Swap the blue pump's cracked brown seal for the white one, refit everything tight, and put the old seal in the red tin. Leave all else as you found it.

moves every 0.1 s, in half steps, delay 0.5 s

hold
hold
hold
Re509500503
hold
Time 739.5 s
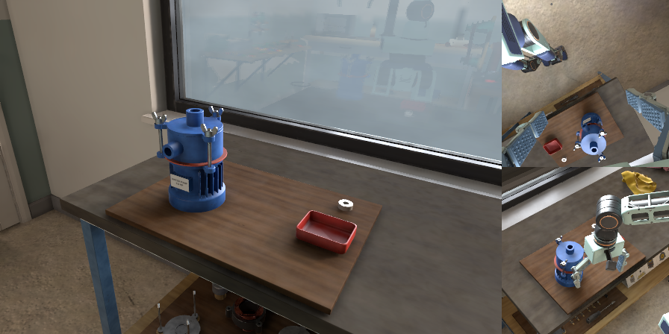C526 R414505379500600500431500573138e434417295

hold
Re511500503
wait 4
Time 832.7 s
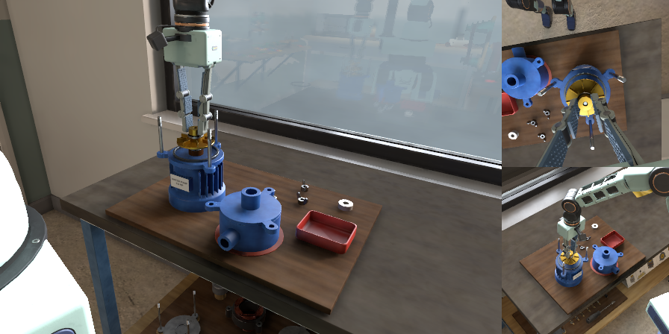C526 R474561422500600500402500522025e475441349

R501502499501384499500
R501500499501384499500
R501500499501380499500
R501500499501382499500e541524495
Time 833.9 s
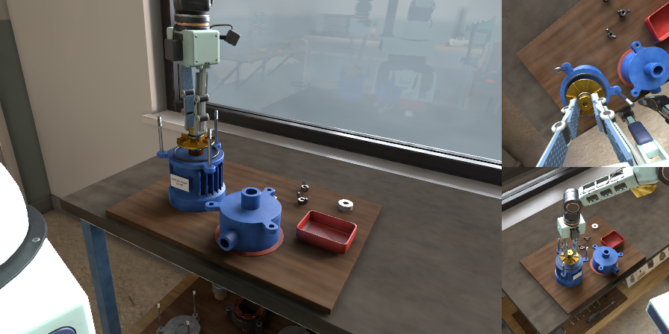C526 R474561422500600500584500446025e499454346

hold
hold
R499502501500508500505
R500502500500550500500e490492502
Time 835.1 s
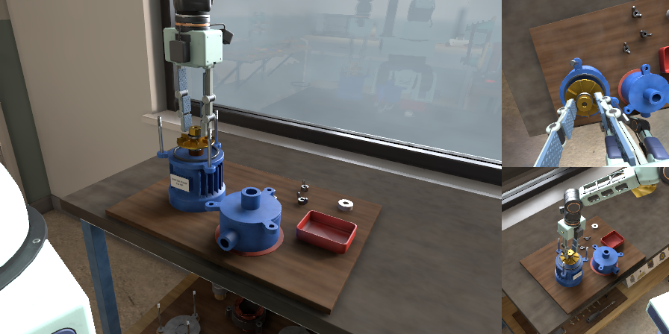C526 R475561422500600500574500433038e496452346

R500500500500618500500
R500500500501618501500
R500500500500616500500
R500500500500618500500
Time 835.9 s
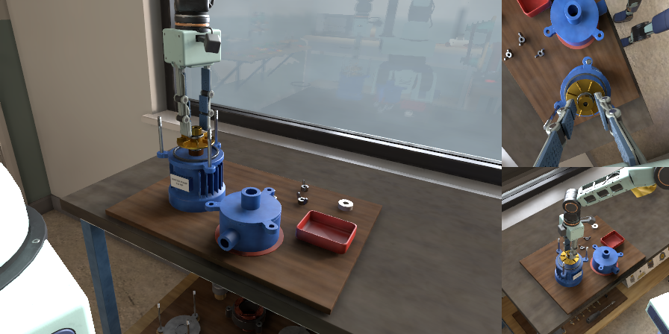C526 R475561422500600500412500452038e481443348

R500500500500620500500
R499500499499620501500e472496506
R500500500499620501500
R501500501500618500500
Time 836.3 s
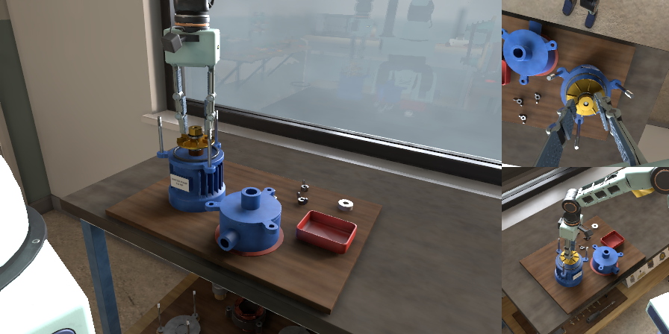C526 R475561422500600500404500527038e473441350

R500500500500618500500
R500500500500618500500
R500500500500616500500
R500500500500618500500
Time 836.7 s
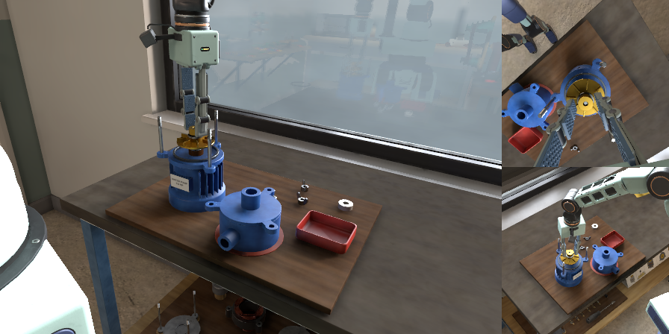C526 R475561422500600500463500593038e466440351

R499500499500616500500
R500500500500618500500
R500500500500610500477
R500500500500568500500
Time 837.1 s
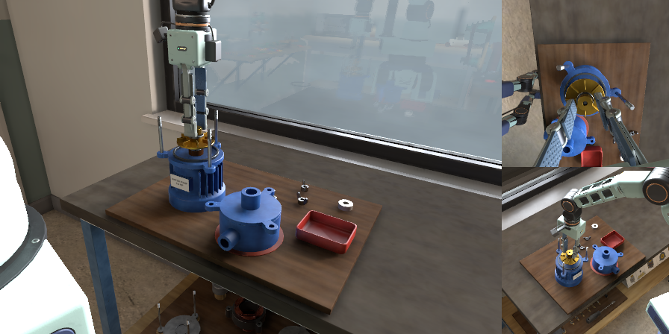C526 R475561422500600500549500587038e458439353

hold
R500500500500502500500
hold
hold
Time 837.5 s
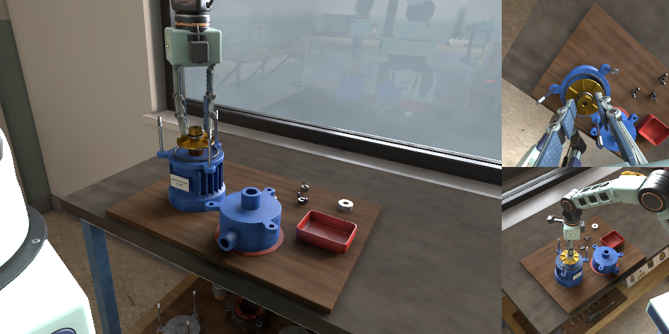C526 R475561422500600500599500517038e450440354

hold
R503500500500500500500
hold
hold
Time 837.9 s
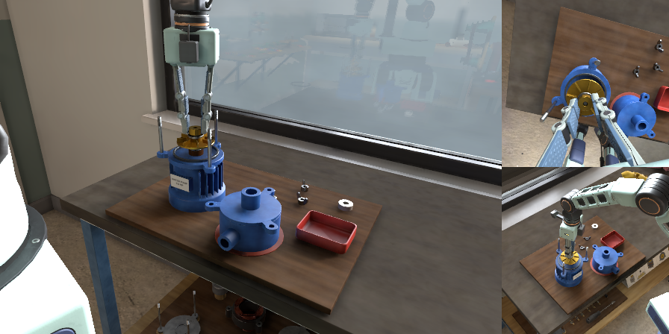C526 R475561422500600500600500497026e449440354

R503500500500452500500
R503500500500404500500
R503500500500386500500
R503500500501384499500e541496492
R503500500501386499500
R503500500501386499500
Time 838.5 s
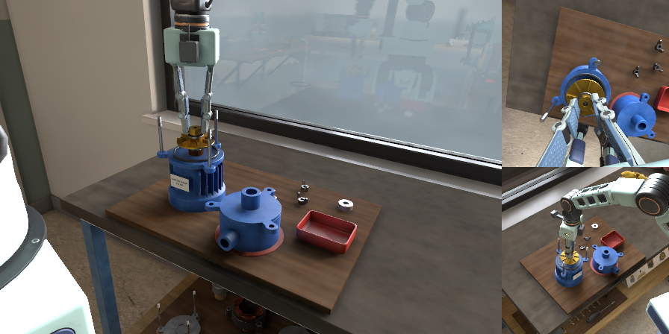C526 R475561422500600500600500501025e450440354

R503500500501386499500
R503500500501384499500
R503500500501384499500
R503500500501386499500
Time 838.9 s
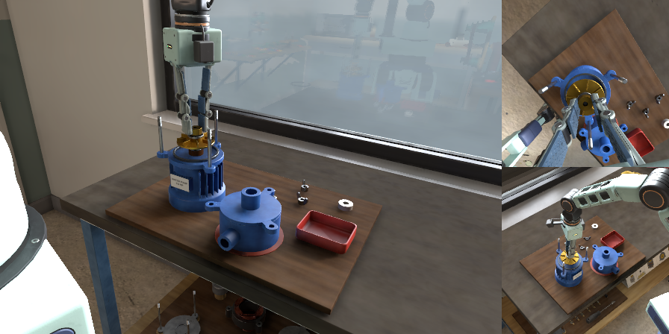C526 R475561422500600500565500576025e458439353

R503500500501386499500
R503500500501388499500
R503500500501386499500
R503500500501384499500e541508492
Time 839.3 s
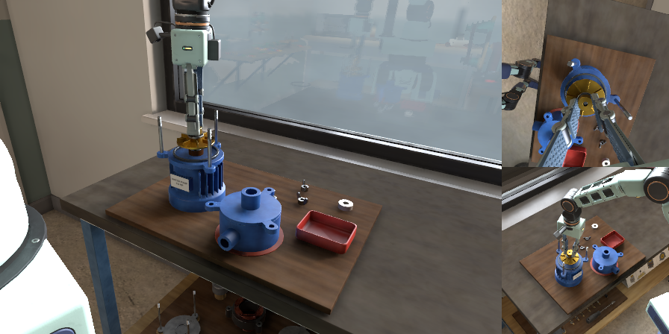C526 R474561422500600500485500599025e465440351

R503500500501386499500
R503500500501388499500
R503500500501388499500
R503502500501386499500
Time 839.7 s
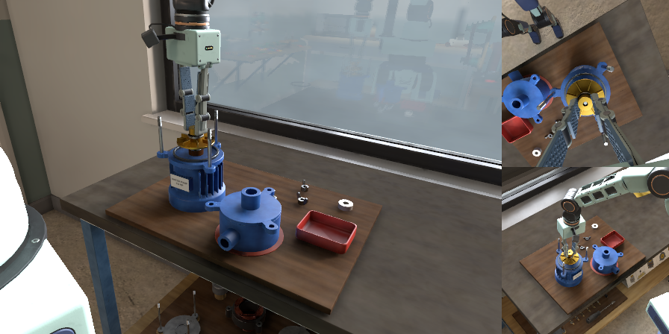C526 R474561422500600500415500553025e472440350

R501500499501386499500
R501500499501386499500
R501500499501386499500
R501500499501386499500
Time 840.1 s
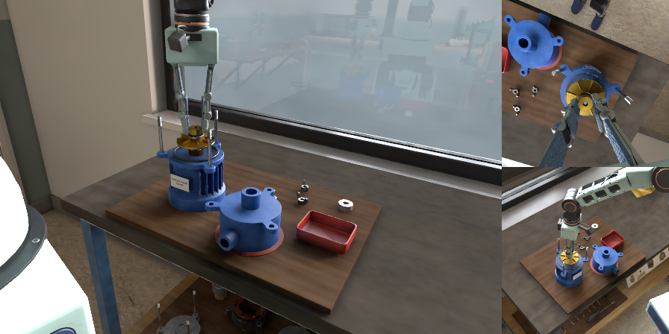C526 R474561422500600500405500470025e480443349

R501500499501388499500e538522495
R501500499501388499500
R501500499501386499500
R501500499501386499500
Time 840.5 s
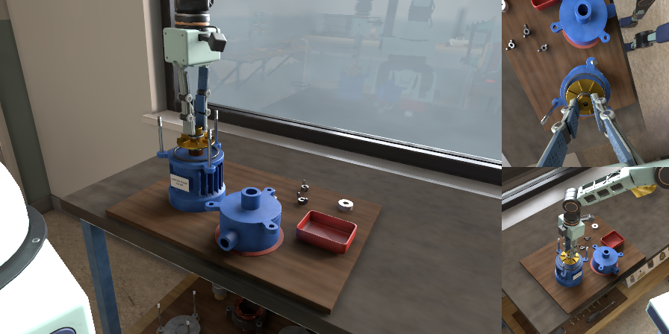C526 R475561422500600500462500408025e488446347

R501500499500386500500
R501500499500388500500
R501500499500388500500
R501500499500396500500e530530498
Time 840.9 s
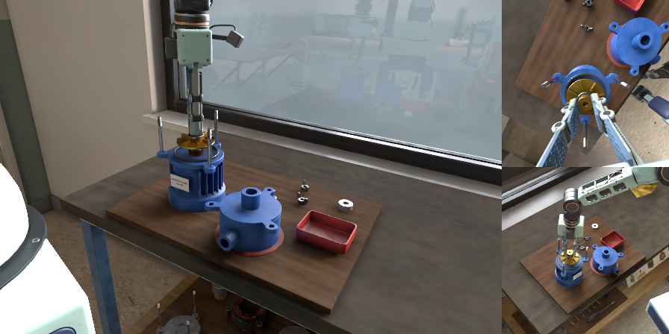C526 R474561422500600500545500411025e496451346

R501496499501434499500
R501492499500476500500
hold
hold
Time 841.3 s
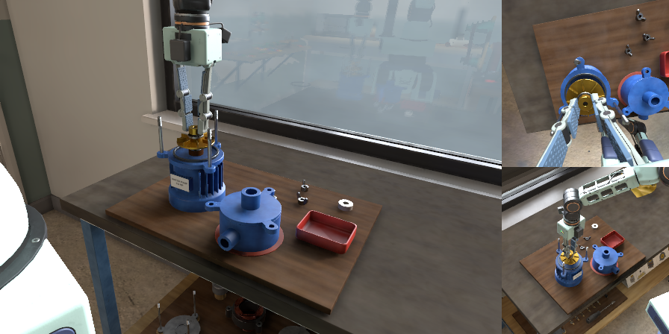C526 R474561422500600500597500476025e502457346

hold
R501486499
R501466496500504500500
R508440489500512500500
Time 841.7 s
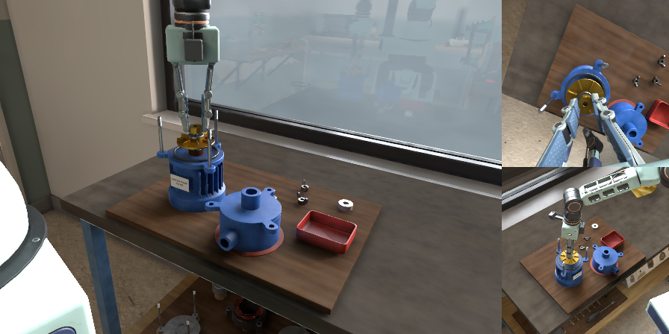C526 R475560422500600500599500516025e505459345

R515426476500526500500
R532442453500550500500
R550472432499572501500
R563506419499588501500e503454425
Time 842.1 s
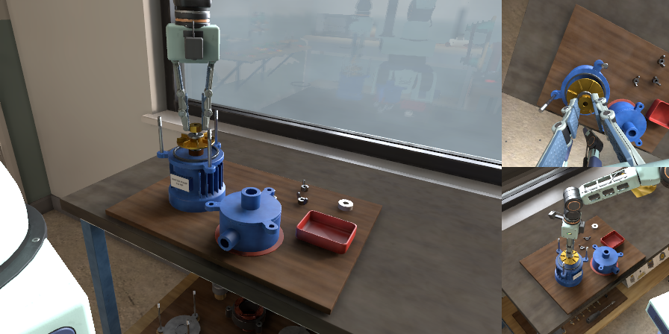C526 R475558422500600500599500516025e504457344

R565532413499594501500
R567544412499596501500
R565544413497596500500
R567548412497596500500
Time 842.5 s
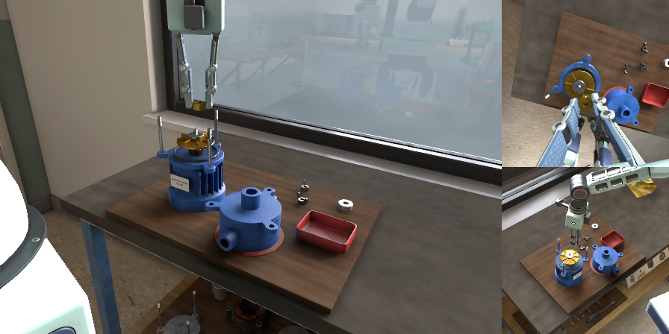C526 R480545414500600501599500487025e503445331

R565548413500594500500
R564548414500594500500
R563552416499592499500
R557566424499580499500
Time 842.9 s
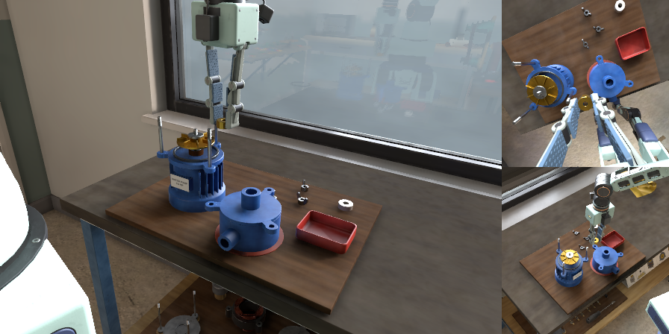C526 R494552395500600501566501425025e502437318

R549582436500568500500
R538600450500554500500
R525606466499538499500
R514602480499522499500
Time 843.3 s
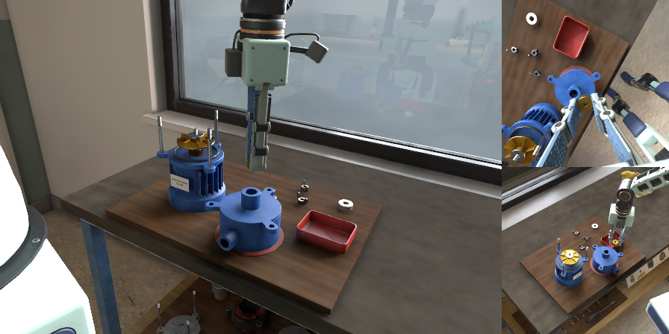C526 R510564373500600500490500400025e499433311

R506586494
R501562499
R500536500500500497500
R500516500
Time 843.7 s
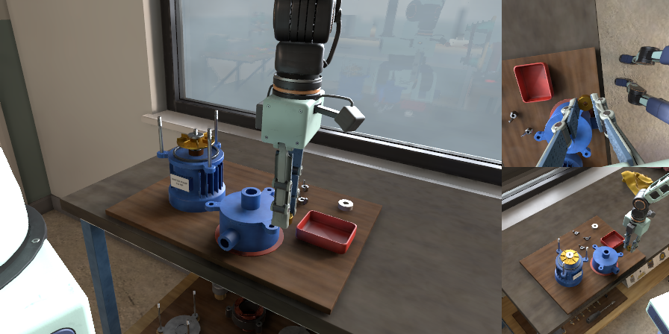C526 R518582362499600501453500412025e507441316

R500504500500500500500
hold
hold
R499500501500500500514
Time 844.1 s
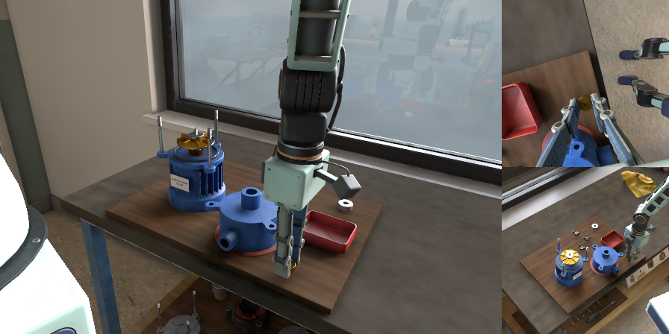C526 R520599361500600500448500415025e511449325

hold
hold
R500500500
R500496500
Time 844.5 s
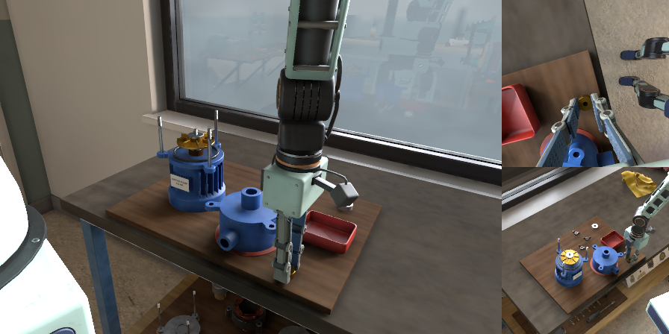C526 R519600361500600500447500415025e511449325

R500474500
R500446500
R496412504500504500500
R489388514500510500500
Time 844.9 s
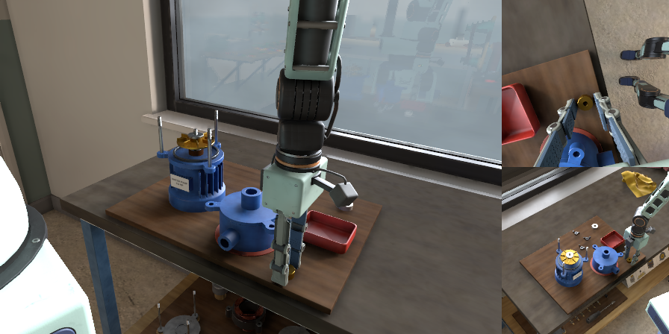C526 R519600361500600500447500415039e511449326

R476386530500522500500
R465392547499534501500
R454406564500544503500
R444420574500552503540
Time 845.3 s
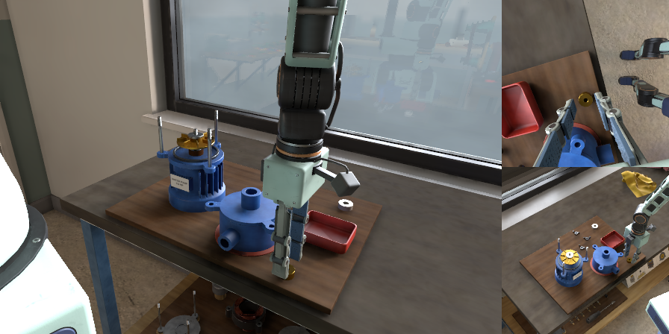C526 R519592361500600500447500415039e507442319

R437434584500560503540e455484529
R432446590499564501540e462494539
R429456596500570500540e464502549
R429464596501570501537
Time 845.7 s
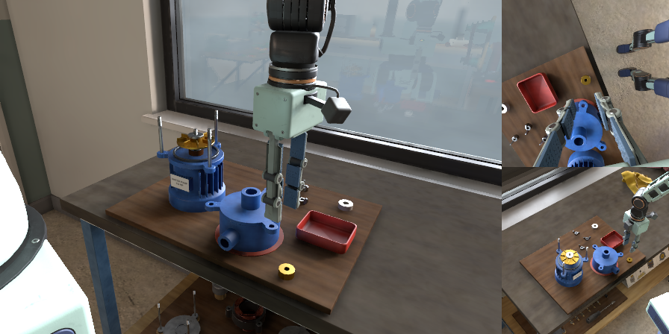C526 R514567369501600500431501427039e493430314

R428466597501570501500
R430468594501570501500
R430472594501570501500
R435480587501564501500
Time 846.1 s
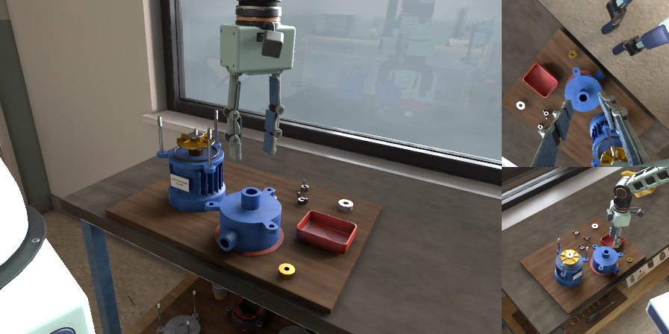C526 R500553387500600500406500465065e484428322

R450510566501548501500
R467538546501534501500
R482548524503518500500
R494540509501506499500
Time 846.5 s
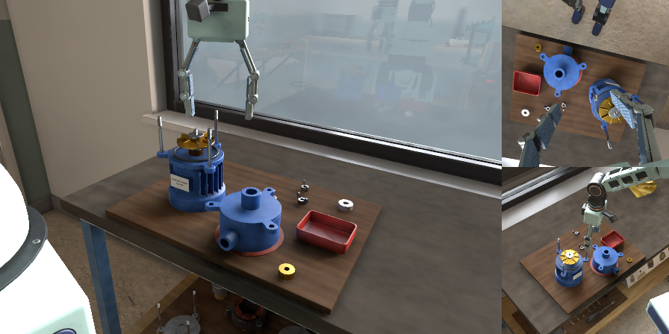C526 R485546409500600500402500519095e477431335

R499522499
hold
hold
hold
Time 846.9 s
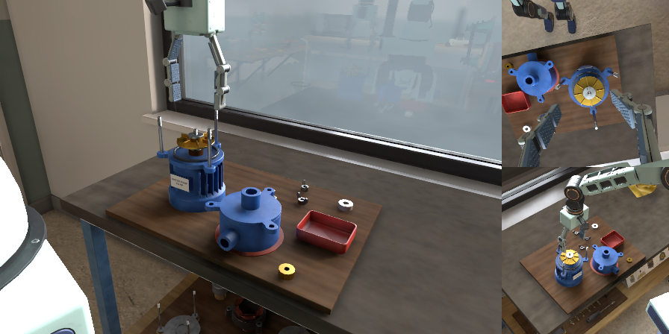C526 R475550422500600499413500550095e473437346

R501530499
R501558499501502501500
R501564501
R499552501500500500474
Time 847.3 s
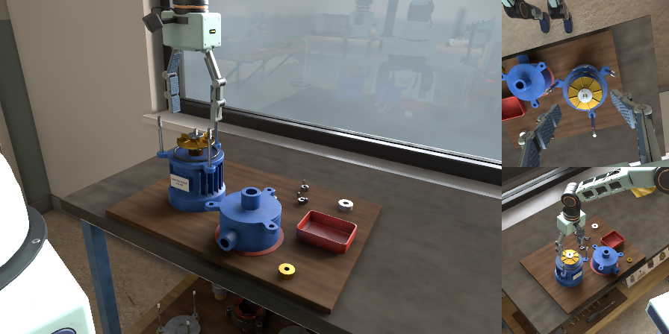C526 R474554422500600500414500551095e473438347

R499530501
R500508500
hold
hold
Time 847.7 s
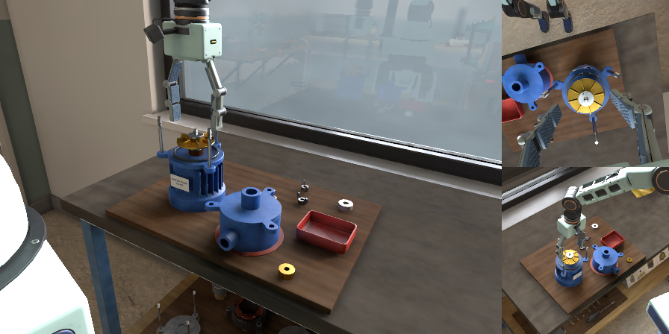C526 R475562422500600500414500552095e475442350

hold
hold
hold
R500486500
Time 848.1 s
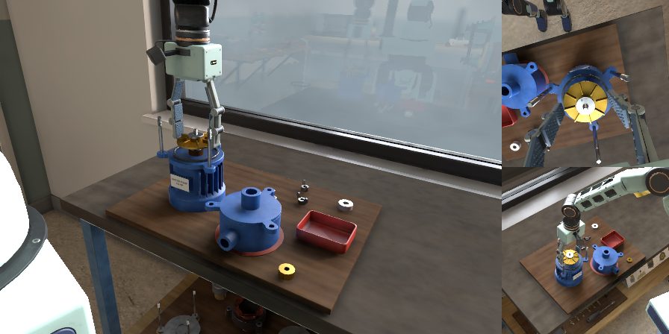C526 R475567422500600500414500551080e475444352

R500472500
R500448500
R501426499
R506414503500502500500
